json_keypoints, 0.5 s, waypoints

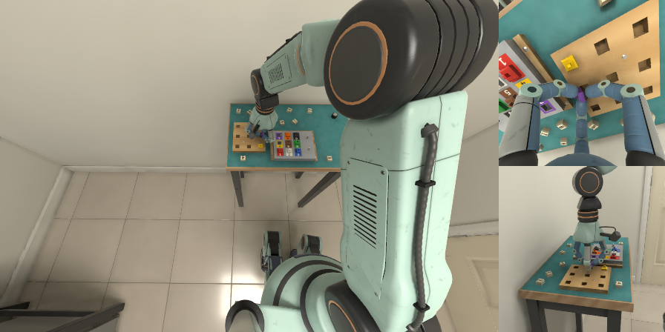R 445 213 818, -1 0 -100, 77 64 -1, 13, tips 0 -15 132, 12 8 133, -13 7 132. Base. Camera 36 217 1429, 41 5 -91, 11 -99 0
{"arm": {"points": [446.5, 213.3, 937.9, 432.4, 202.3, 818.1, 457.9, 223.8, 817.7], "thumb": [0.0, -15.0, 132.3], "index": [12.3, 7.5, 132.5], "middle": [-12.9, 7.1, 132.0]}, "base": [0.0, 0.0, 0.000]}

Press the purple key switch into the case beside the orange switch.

{"arm": {"points": [447.3, 222.4, 973.2, 437.7, 206.3, 854.2, 452.5, 219.8, 852.9], "thumb": [0.0, -11.9, 130.3], "index": [8.1, 3.8, 129.5], "middle": [-9.1, 5.6, 129.2]}}
